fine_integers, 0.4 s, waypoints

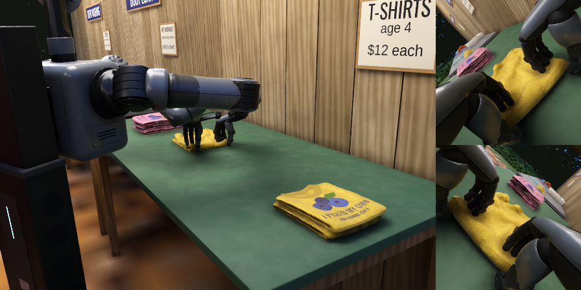R 639 -118 24, 2 12 -99, 24 96 12, 36, tips 17 21 124, 26 73 125, 6 73 124, -15 74 121. L 530 -59 27, 10 8 -99, -69 -71 -13, 36, tips 17 -21 124, 26 -73 125, 6 -73 125, -15 -73 121. Base. Camera -562 -904 441, 79 54 -29, 55 -83 -4
63949,-11805,2424,3725,31088,1833,3595,1655,2059,12361,2589,7287,12477,560,7321,12429,-1498,7364,12075,53033,-5867,2680,-28015,11399,-967,3557,1687,-2097,12377,2591,-7308,12479,560,-7301,12469,-1495,-7337,12083,0,0,0

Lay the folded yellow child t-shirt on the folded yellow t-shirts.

63949,-11805,1824,3756,31111,2064,3622,1663,2068,12362,2637,7337,12478,560,7296,12434,-1543,7365,12072,53033,-5867,2080,-27946,11468,-1048,3585,1694,-2073,12379,2634,-7311,12478,560,-7309,12468,-1541,-7341,12082,2,0,3
